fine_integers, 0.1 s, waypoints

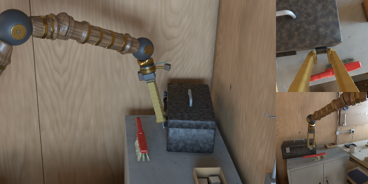R 925 411 147, 27 -3 -96, -11 -99 0, 35. Camera 703 -1391 1089, 6 91 -42, 100 -6 2
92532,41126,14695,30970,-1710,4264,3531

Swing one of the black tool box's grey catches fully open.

90490,41319,13001,31010,-1449,4020,0
